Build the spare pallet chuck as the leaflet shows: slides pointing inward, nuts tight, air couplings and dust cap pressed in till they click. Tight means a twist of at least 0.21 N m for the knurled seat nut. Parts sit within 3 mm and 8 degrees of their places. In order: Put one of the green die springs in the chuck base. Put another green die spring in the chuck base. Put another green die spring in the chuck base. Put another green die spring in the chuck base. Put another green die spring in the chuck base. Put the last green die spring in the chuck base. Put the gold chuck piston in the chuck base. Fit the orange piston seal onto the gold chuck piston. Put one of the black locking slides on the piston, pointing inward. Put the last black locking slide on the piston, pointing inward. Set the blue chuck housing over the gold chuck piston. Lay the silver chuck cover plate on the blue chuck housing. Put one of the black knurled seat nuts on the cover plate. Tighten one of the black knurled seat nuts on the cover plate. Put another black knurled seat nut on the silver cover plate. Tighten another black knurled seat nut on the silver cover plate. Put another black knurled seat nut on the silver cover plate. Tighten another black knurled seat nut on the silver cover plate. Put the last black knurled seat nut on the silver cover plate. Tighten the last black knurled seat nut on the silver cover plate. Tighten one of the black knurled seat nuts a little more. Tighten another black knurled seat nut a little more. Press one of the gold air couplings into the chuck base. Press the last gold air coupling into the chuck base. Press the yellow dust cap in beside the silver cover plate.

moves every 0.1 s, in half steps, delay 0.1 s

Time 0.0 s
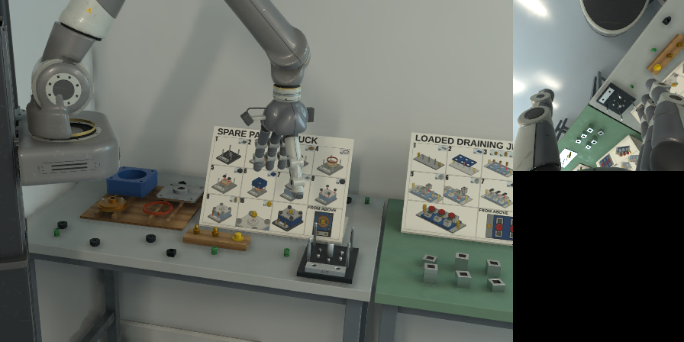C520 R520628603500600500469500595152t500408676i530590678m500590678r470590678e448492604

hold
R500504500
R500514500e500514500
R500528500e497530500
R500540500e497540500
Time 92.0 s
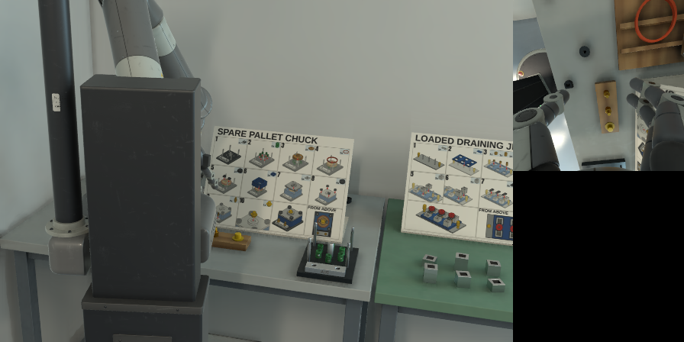C520 R454675675492600504532499595103t500435676i530562678m500562678r470625656e429529619

R407510574506412495500e473526527
R406510575506412495500e474530531
R406512575504412496500e476534536
R407514574503412494500
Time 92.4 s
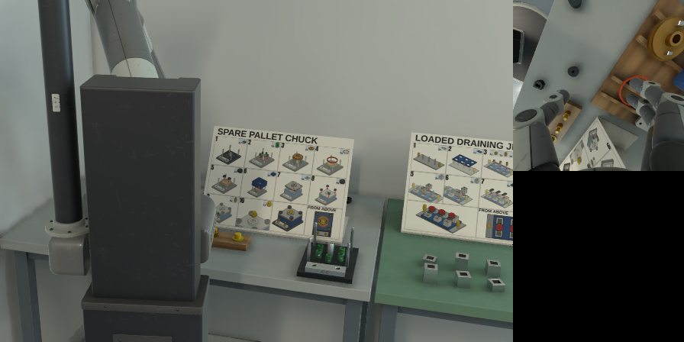C520 R436677689494600502472496596103t500435676i530562678m500562678r470625656e422535625

R409514575503412494500
R406516575503412497500
R412520572501416499500
R425522563501426499500e484554542
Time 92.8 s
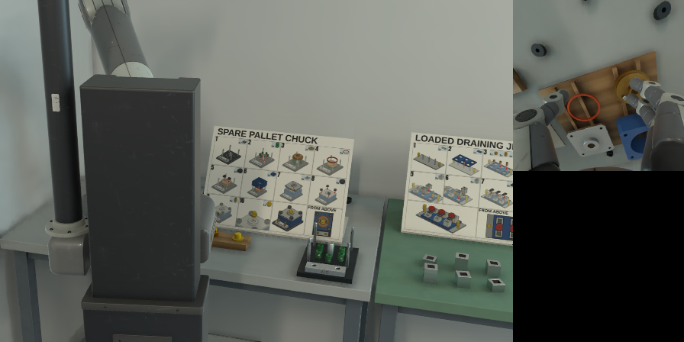C520 R413681708497600500413498549103t500435676i530562678m500562678r470625656e417545635

R438520551501440499500
R457512533503460500500
R476508522503476503500
R492504510501490501500
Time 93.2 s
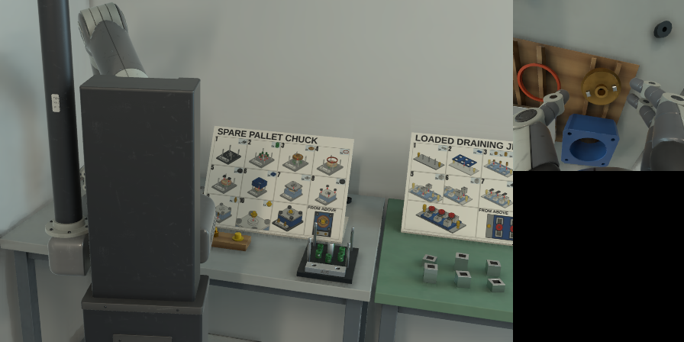C520 R399685719499600499400499504104t500435676i530562678m500562678r470625656e414556643

hold
hold
R500498500
R501502501
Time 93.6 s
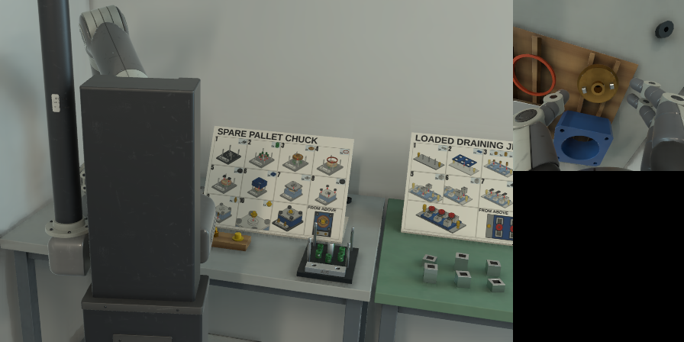C520 R398686721499600500400499499104t500435676i530562678m500562678r470625656e415557644

R500512500
R500524500501500501500
R500538503
R501544501
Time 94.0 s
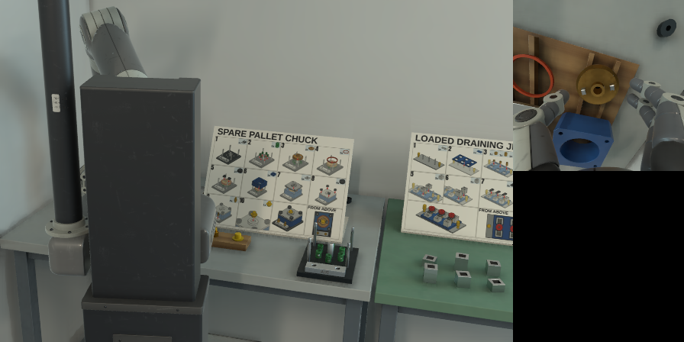C520 R398688721498600500400498500104t500435676i530562678m500562678r470625656e415558644

R500536500
R499524499
R500510500
hold
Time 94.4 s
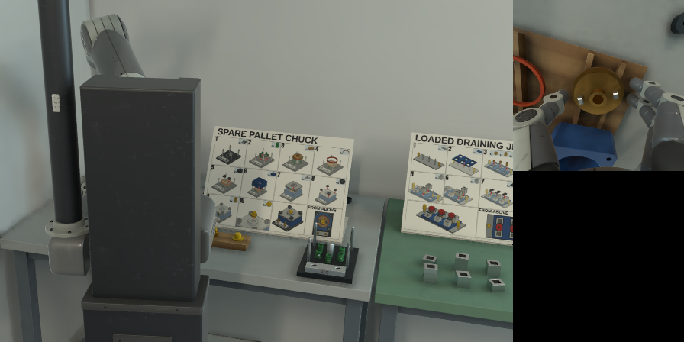C520 R398696721498600500400498500104t500435676i530562678m500562678r470625656e414563647

hold
Rt500501500
Rt500505500i500496500m500496500
hold
Ri500495500m500495500
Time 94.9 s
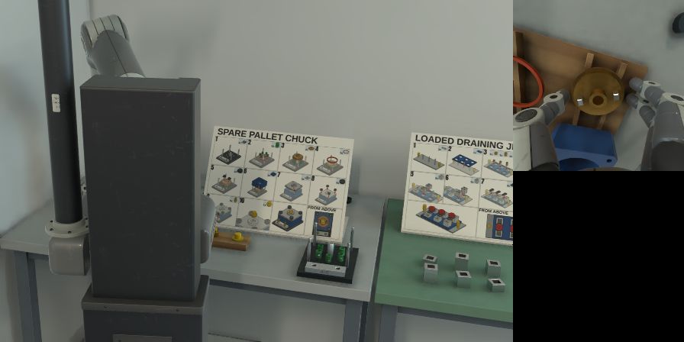C520 R398696721498600501400498500100t500437676i530561678m500561678r470625656e414563647

Rt500503500i500495500m500495500
Ri500495500m500495500
Rt500497500i500495500m500495500
Ri500495500m500495500
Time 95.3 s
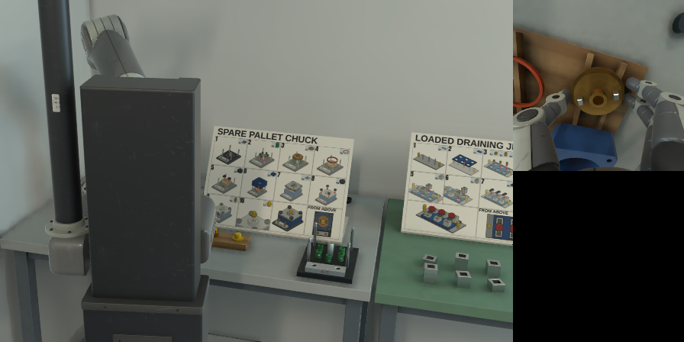C520 R398696721498600501400498500092t500440676i530555678m500555678r470625656e414563647

Ri500495500m500495500
Ri500495500m500495500
Ri500495500m500501500
Ri500495500m500501500
Ri500495500
Rt500505500i500498500m500498500r500499501
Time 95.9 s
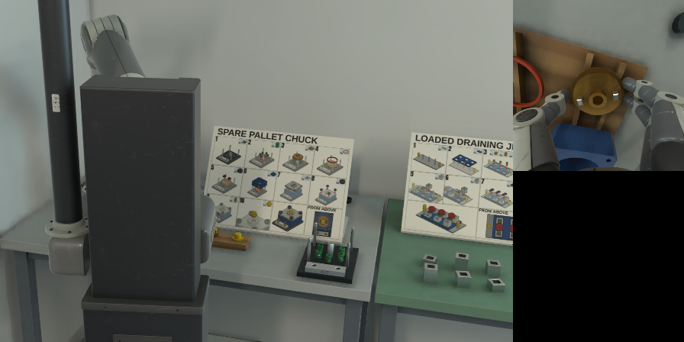C520 R398696721498600501400498500092t500437676i530548678m500553678r470625656e414563647

Rt500512499i500494499m500492499r500495504
Rt500519499i500488498m500487499r500493506
Rt500521498i500484497m500484498r500493506
Ri500485498r500492506
Rt500521498i500482498m500481498r500492506
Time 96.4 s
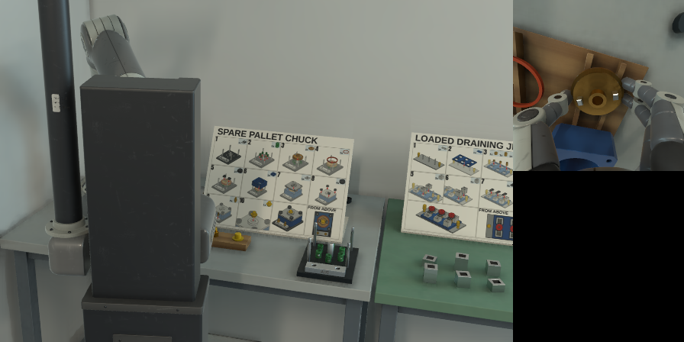C520 R398696721498600501400498500083t500444676i530546678m500550678r470619661e414563647

R500492500r500492506
R503480500r500492505
R516468494m500482498r500492505
R539460483500502500500r500492505
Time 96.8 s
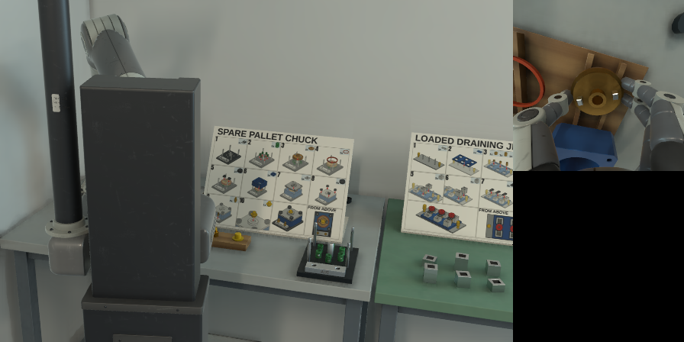C520 R398696721498600500400498500083t500444676i530546678m500550678r470610668e414562647

R568458471499506501500r500492505e529450479
R590462462499508501500
R604468454500508500500
R611474450499508499500
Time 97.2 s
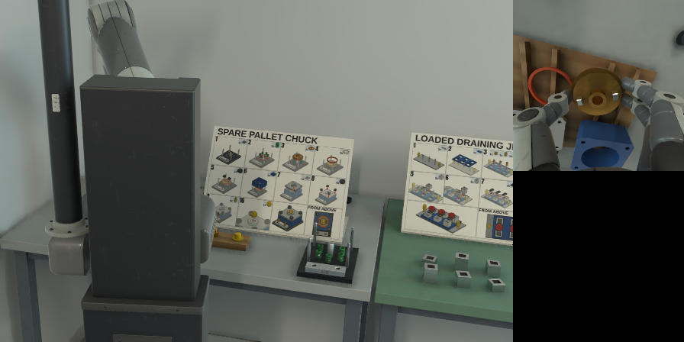C520 R411688715497600501400497503083t500444676i530546678m500550678r470601674e421552642

R614476450499508499500
R614476450499508499500
R614476450497508500500e549464480
R613478451497510500500
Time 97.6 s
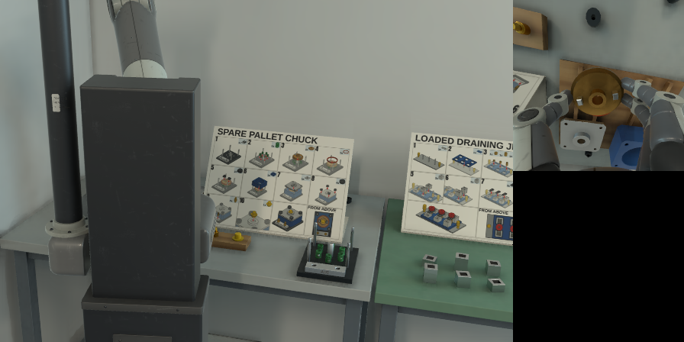C520 R436683704498600502400498509083t500444676i530546678m500550678r470600675e434540637

R613480451499510499500
R615480452499508499500
R615478452499508499500
R613480451499508499500
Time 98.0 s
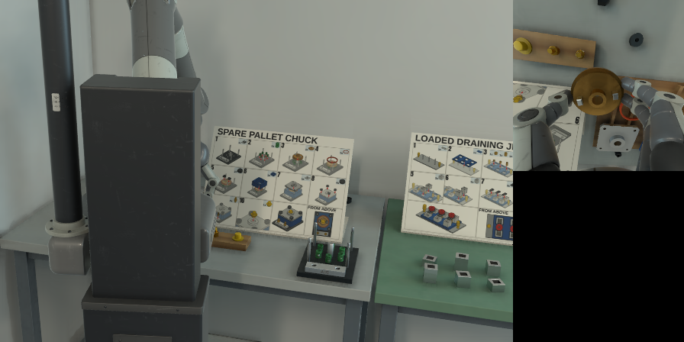C520 R461680693498600501401497516083t500444676i530546678m500550678r470600675e446534632

R613482451497508500500e546486482
R615482452497510500500
R615482452499510499500
R614482453499508499500
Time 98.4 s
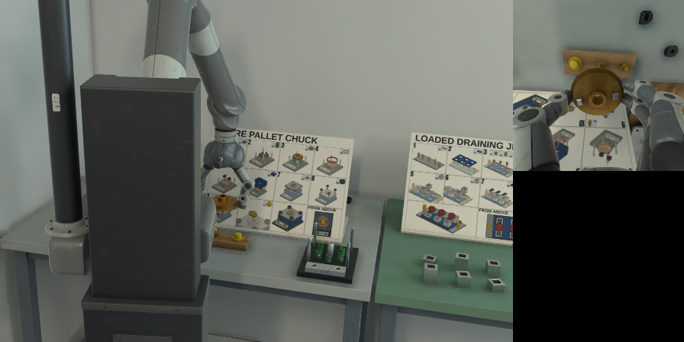C520 R486676682497600501403497522083t500444676i530546678m500550678r470600675e457530627

R614482453499508499500
R615480452499510499500
R615482452499510499500e543502493
R615486452499508499500e544508498
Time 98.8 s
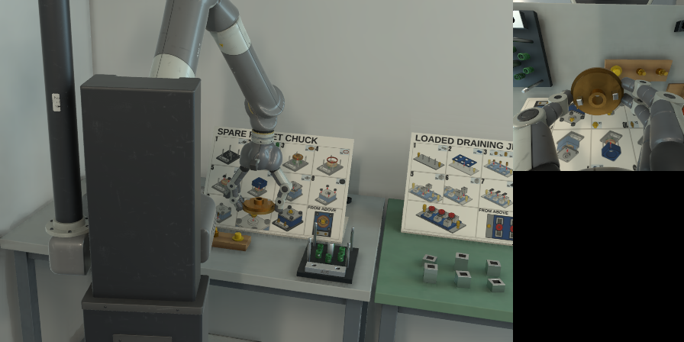C520 R511673671498600501404498529083t500444676i530546678m500550678r470600675e469529624

R614496453499508499500e552514501
R614504450500510500500e559520506
R606518452500510500500
R592530459500510497500
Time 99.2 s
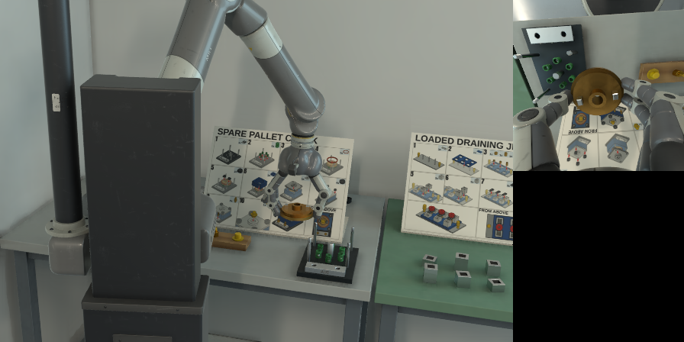C520 R537673660497600501406497535083t500444676i530546678m500550678r470600675e481531624

R574538468500508497500
R554542476499506499500
R536538483499506499500
R523528490
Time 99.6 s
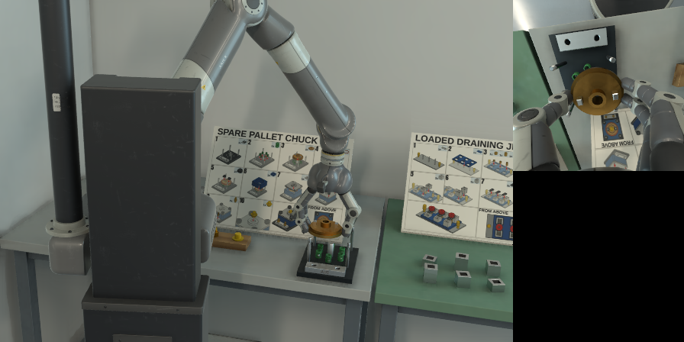C520 R553682652498600501409497541083t500444676i530546678m500550678r470600675e494539627

R512514495501502499500
hold
hold
hold
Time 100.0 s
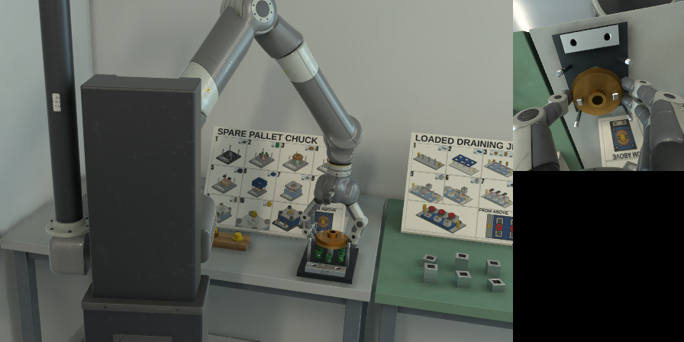C520 R557687650498600501410498543083t500444676i530546678m500550678r470600675e498542628

hold
R500502503497502500500
R498508504497504500500
R497510503
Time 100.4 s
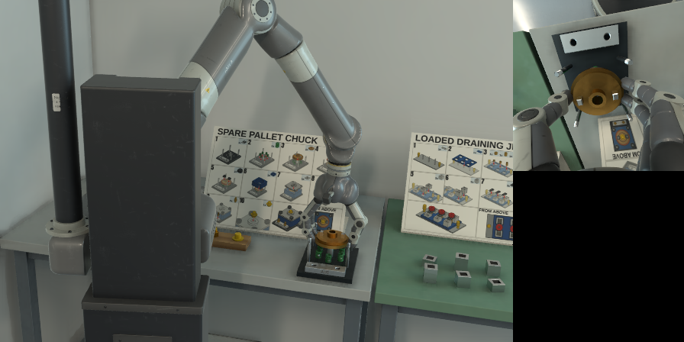C520 R557687650498600500410498543083t500444676i530546678m500550678r470600675e498543628

R499508501
hold
R500496500
hold
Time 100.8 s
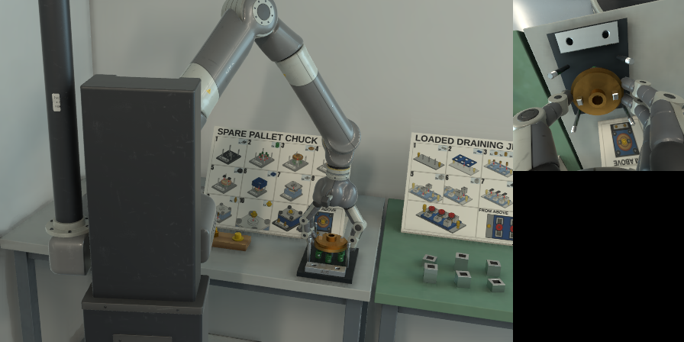C520 R557690651498600500410498544083t500444676i530546678m500550678r470600675e499544630

hold
R500504500
R500510500
R500512500
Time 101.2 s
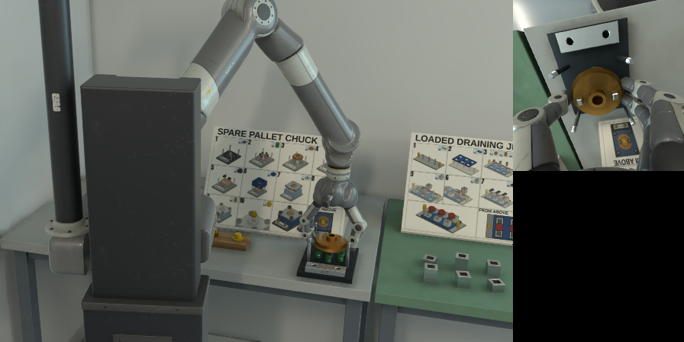C520 R557690651498600500410498544083t500444676i530546678m500550678r470600675e499544630

R500510500
R499504499
hold
hold
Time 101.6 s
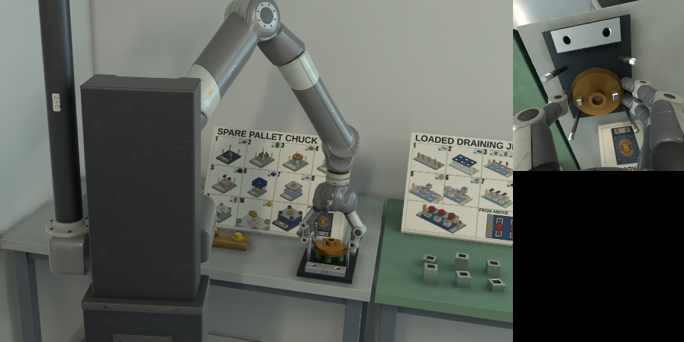C520 R557693651498600500410498544083t500444676i530546678m500550678r470600675e500546630

hold
R500500500t500511500i500491499m500491500
Rt500501500i500499500m500499500
R499500499t500498500i500502500m500501500
Rt500497500i500503500m500503500
Rt500497500i500504500m500504500
Rt500493500i500512500m500509500r500507496
R500500500t500492500i500513500m500509500r500514491
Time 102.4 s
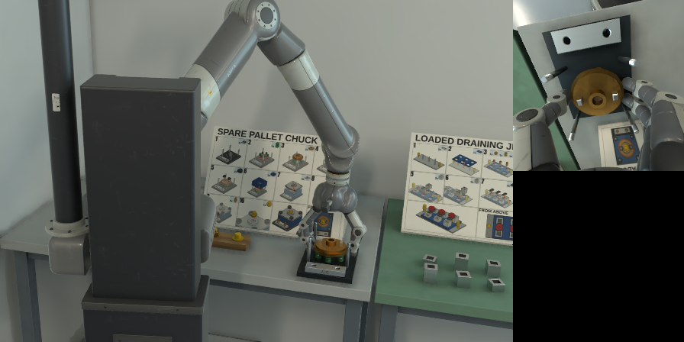C520 R557693651498600500410498544089t500441676i530549678m500553678r470600675e500546630

Rt500496500r500519487
Rt500499500r500517487
Rt500501500r500512490
R500494500r500507494
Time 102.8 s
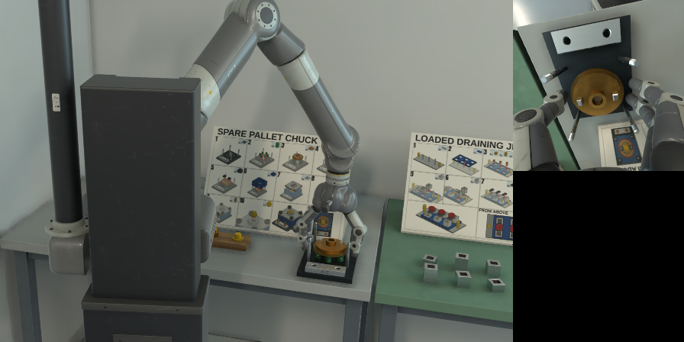C520 R557693651498600500410498544103t500435676i530561678m500561678r470617664e500546631

R500484500t500501500r500504497
R500476500r500503498
R500474500e485488498
R500480500
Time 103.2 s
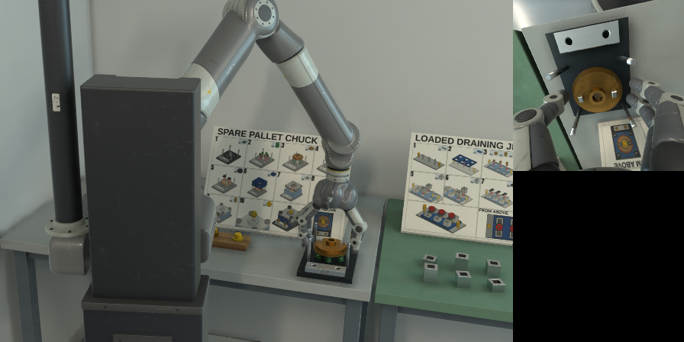C520 R557690651498600500410498544102t500436676i530562678m500561678r470624657e499544629

hold
hold
hold
hold
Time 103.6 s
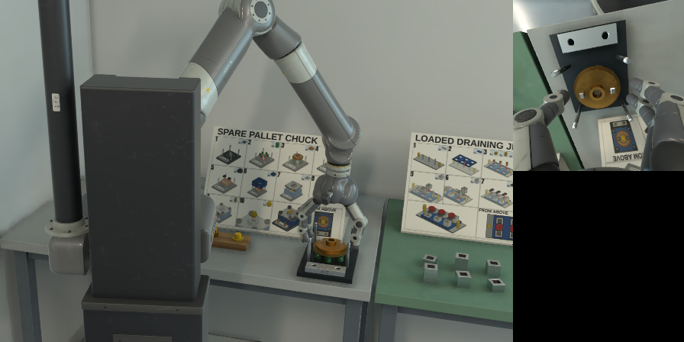C520 R557688651498600500410498544102t500436676i530562678m500561678r470625657e497543629

Rt500499500i500504500m500502500
Rt500491502i500520499m500509501
Rt500481502i500537494m500519501
Rt500477501i500548486m500525500
Rt500479499i500542482m500520499
